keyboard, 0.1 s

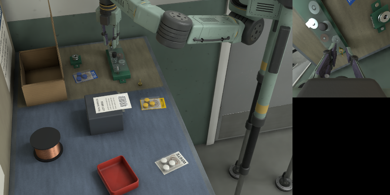R -144 829 1297, 0 100 0, -95 0 32, 28. Base. Camera 895, 0 66 76, 100 0 0

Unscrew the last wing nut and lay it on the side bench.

> e13 z16
